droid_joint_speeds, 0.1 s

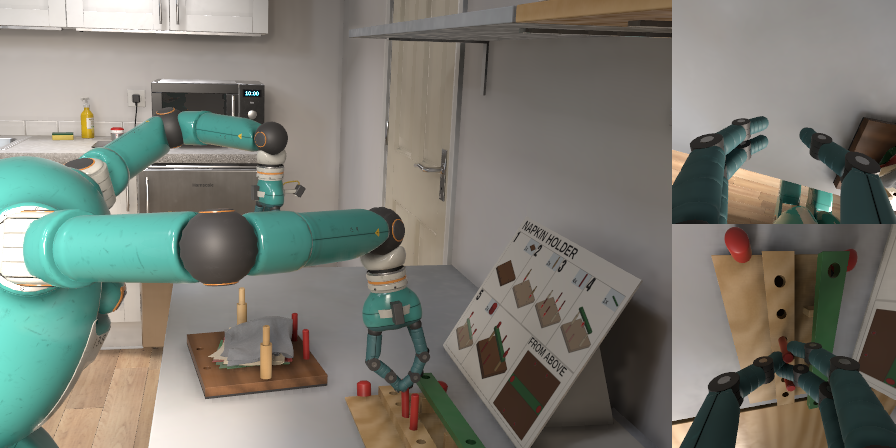R joints 115 73 -84 89 88 -82 43, 612 -305 75, 16 -12 -98, 99 0 16, 0, tips 0 -7 144, 12 11 147, -12 -3 142. L joints 128 90 -88 112 -72 89 -26, 471 290 144, -1 0 -100, 26 -97 -1, 34, tips 0 26 146, 12 -25 147, -12 -25 146. Torso joints 358. Base. Camera 295 -1336 559, 19 96 -22, 98 -19 3

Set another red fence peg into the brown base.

[0.05, -0.02, 0.03, -0.04, 0.03, -0.07, -0.01, 1.00, 0.000, 0.000, 0.000, 0.000, 0.000, 0.000, 0.000, 0.000, 0.000, 0.00, 0.00, 0.00, -0.01, 0.00, 0.00, 0.00, 0.73, 0.000, 0.000, 0.000, 0.000, 0.000, 0.000, 0.000, 0.000, 0.000, 0.000, 0.000, 0.000, 0.00]
